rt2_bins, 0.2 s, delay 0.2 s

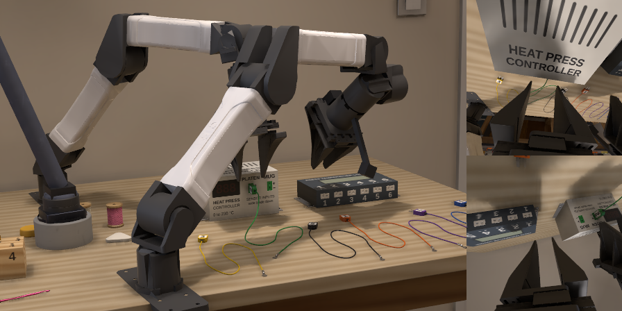R 487 -87 93, -17 74 -65, -98 -13 12, 28. L 341 -67 90, 0 -23 -97, 99 -15 4, 45. Camera -326 -1316 413, 44 87 -20, 89 -46 -4

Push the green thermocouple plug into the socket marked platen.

0 128 128 128 128 128 128 160 117 131 143 107 114 128 103
